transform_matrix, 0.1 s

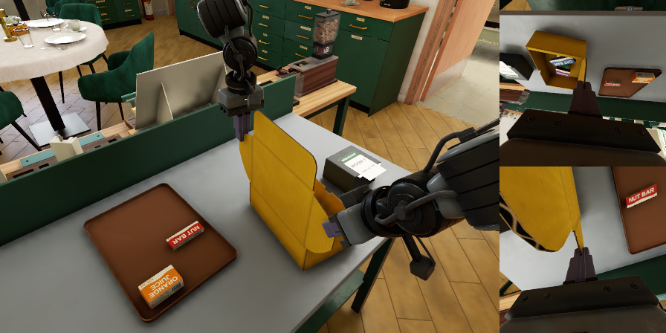R 431 -51 207, 0 0 -100, 100 0 0, 2. L 430 287 203, 1 -57 -82, 100 1 0, 2. Base. Camera 735 526 628, -38 -68 -63, -87 49 0
right matrix: -0.001 1.000 0.000 0.431 1.000 0.001 0.002 -0.051 0.002 0.000 -1.000 0.207; gripper: 0.002
left matrix: -0.008 1.000 0.008 0.430 0.820 0.011 -0.573 0.287 -0.573 0.002 -0.820 0.203; gripper: 0.002
base: 0.000 0.000 0.000

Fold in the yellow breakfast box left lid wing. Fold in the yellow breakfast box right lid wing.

right matrix: 0.001 1.000 -0.002 0.431 1.000 -0.001 0.003 -0.051 0.003 -0.002 -1.000 0.207; gripper: 0.004
left matrix: 0.000 1.000 0.003 0.430 0.820 0.002 -0.573 0.287 -0.573 0.002 -0.820 0.203; gripper: 0.004
